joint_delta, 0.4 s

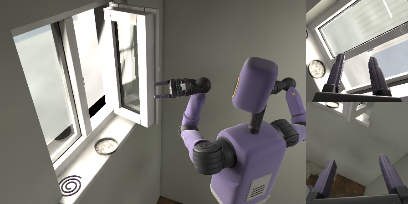R joints 17 61 26 100 -59 86 -63, 327 -269 1625, 47 83 -30, 86 -36 36, 68. L joints 66 -12 -17 119 88 104 46, 294 230 1764, 29 96 -6, 62 -14 77, 38. Torso joints 845. Camera -460 556 2233, 78 -32 -54, -38 -92 -1

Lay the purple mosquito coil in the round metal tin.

R500501500499500501499500 L558552669563562482228500
